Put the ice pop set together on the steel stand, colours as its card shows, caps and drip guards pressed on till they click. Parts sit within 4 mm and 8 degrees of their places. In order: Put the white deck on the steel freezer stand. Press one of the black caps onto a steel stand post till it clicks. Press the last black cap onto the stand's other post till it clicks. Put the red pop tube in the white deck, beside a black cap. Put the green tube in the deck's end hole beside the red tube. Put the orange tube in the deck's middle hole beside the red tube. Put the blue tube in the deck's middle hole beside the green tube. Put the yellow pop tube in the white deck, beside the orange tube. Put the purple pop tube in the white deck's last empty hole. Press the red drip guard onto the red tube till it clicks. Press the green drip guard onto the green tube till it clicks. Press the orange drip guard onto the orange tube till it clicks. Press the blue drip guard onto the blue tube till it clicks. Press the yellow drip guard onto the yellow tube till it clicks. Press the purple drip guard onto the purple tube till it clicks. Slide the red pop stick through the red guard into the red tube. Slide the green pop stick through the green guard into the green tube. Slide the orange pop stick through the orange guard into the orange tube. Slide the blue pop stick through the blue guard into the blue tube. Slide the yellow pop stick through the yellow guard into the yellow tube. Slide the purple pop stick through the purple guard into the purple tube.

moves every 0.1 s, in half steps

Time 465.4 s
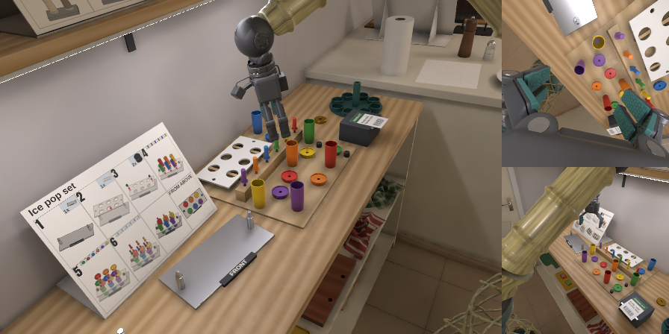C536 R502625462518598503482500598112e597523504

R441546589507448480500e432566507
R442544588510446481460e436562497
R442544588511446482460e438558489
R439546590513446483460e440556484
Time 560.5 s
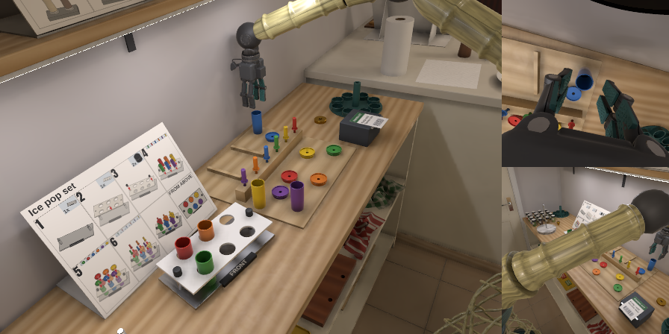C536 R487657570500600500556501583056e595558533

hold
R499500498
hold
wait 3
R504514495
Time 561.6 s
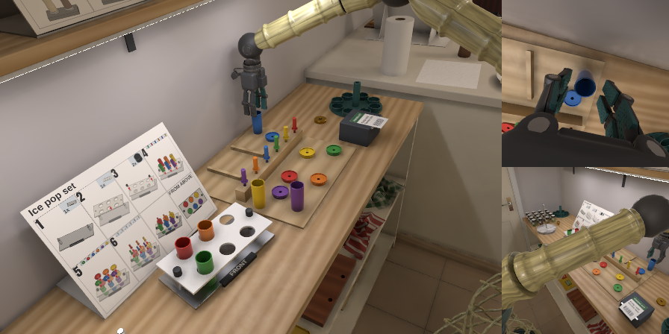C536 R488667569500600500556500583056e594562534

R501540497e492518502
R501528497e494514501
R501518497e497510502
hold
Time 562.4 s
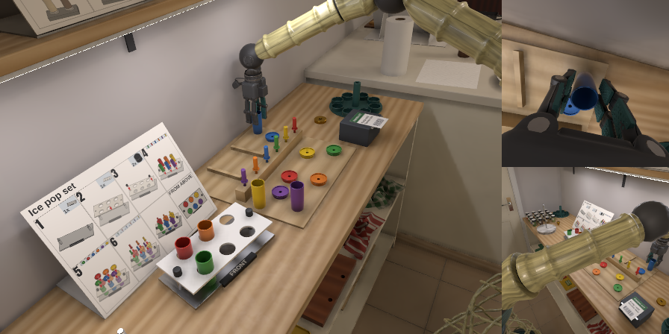C536 R488674569500600500556501583035e592566535

R499498498500500500465
hold
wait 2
R502498499
hold
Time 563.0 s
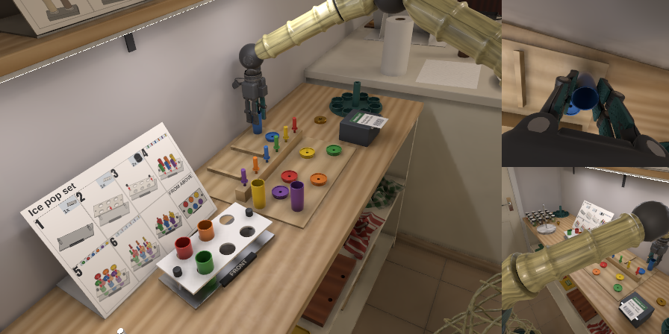C536 R488674569500600499556501583035e592566535

hold
hold
R499480498
R500458496
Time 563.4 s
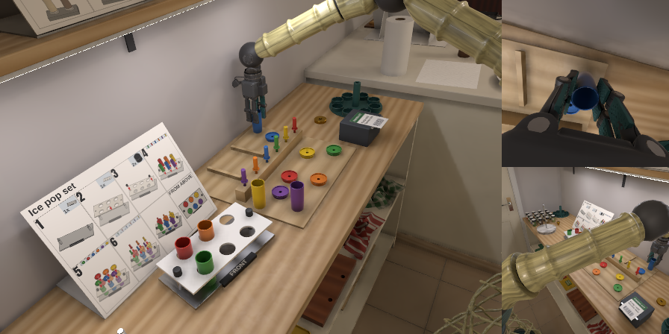C536 R488671569499600499556501583035e593565535

R500436488
R500426479
R496420461e514452485
R493420439e514448480
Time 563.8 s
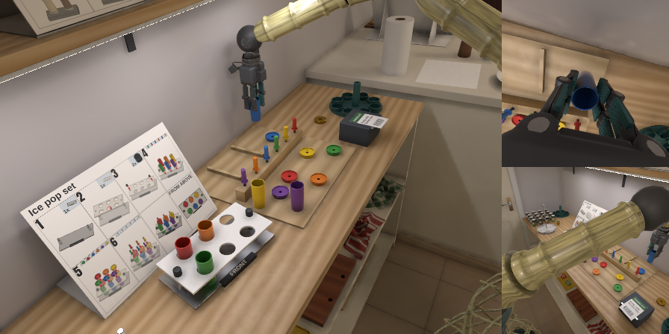C536 R487658564499600500556501583035e596556532

R491430415e508444470
R487444397500502500500e501444462
R485462386e493450460
R485476382499502498500e490458459
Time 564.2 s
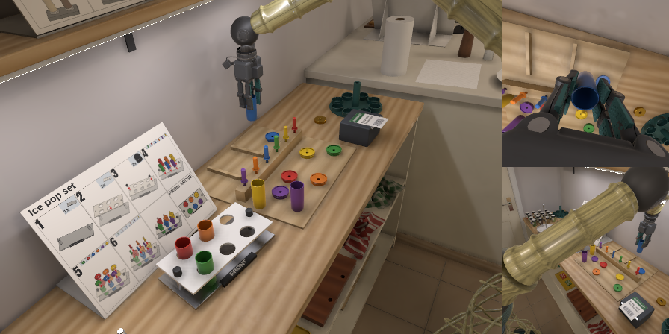C536 R484645540499600500557500582035e596544525

R485488382499502498500e485466458
R486496379499502498500e480470454
R486498379500502500500e478472453
R486498379498504501500
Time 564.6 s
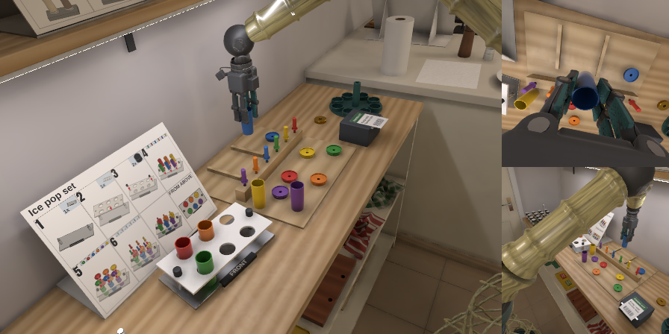C536 R481644514500600501559500581035e592536514

R486498379
R485498382498502501500e474478446
R485498382500502500500e473482444
R487498381500504500500e471484441
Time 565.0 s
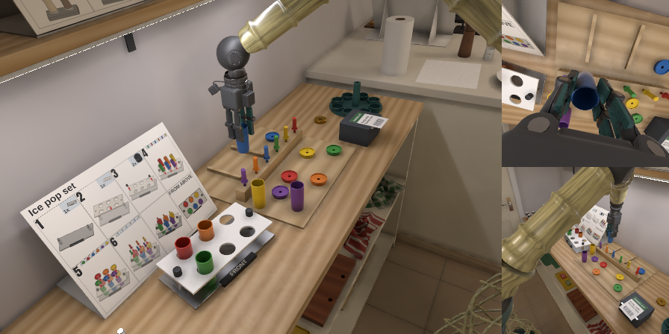C536 R478644488500600501561500579035e586531502

R487498381e470484439
R486500379498502501500e470486436
R485500382498504501500e469490435
R485500382e471494434
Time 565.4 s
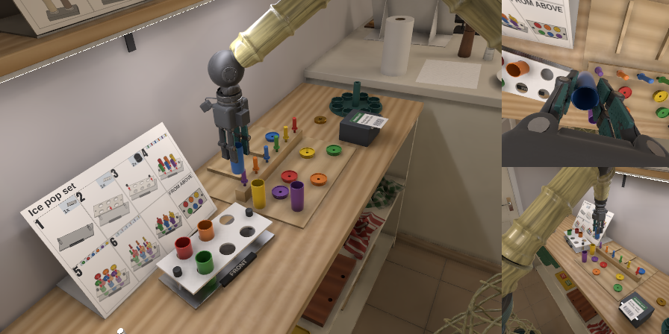C536 R475644461499600500563500578035e579528487

R486498379500502500500e470496432
R486500379500502500500
R485502382498502501500
R486506383498502501500
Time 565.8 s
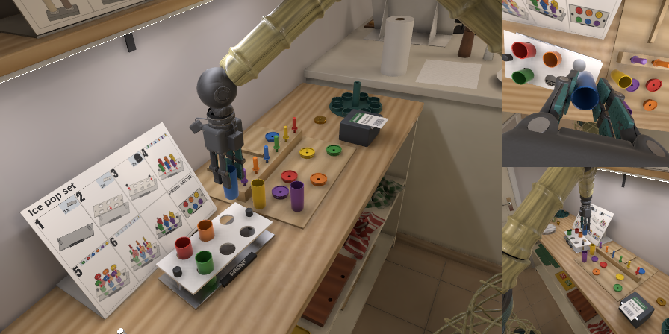C536 R472644435499600500564500577035e573527471

R486514388e469512435
R489524396500502500500e468520440
R489534416
R494538437
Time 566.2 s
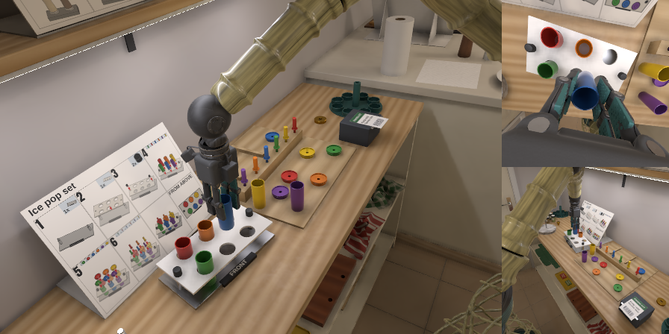C536 R470651414500600501565499576035e566531457

R496536461
R497532479
R499526491
R500520496
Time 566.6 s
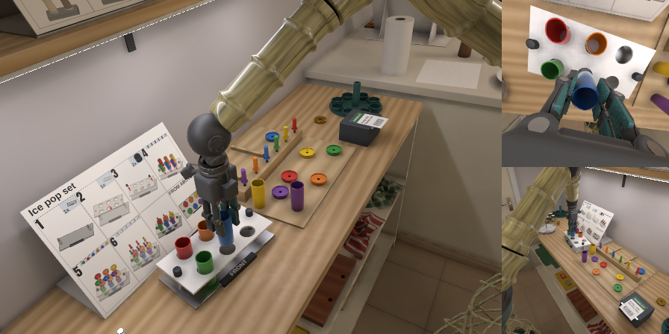C536 R469657410500600500565500576035e563535452

R501512497
R502508499
R500504500
hold
